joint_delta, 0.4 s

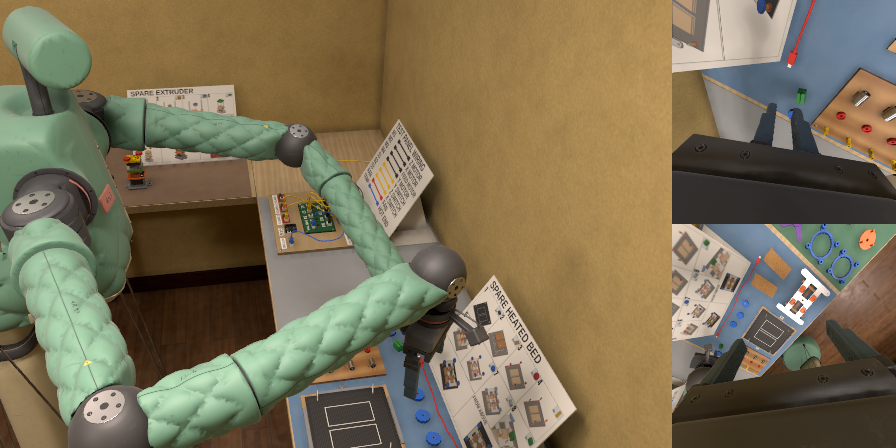R joints 98 75 -90 98 -87 97 -116, 729 -597 433, 0 0 -100, -65 -76 0, 110. L joints 82 -1 -109 68 69 -85 -8, 854 -171 107, 25 34 -91, -96 -7 -29, 22. Torso joints 814. Base. Camera 423 -1307 1246, 17 81 -56, 98 -19 2

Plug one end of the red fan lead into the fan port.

R501499501501500502502500 L467397480348486522429500 T499 B500500500
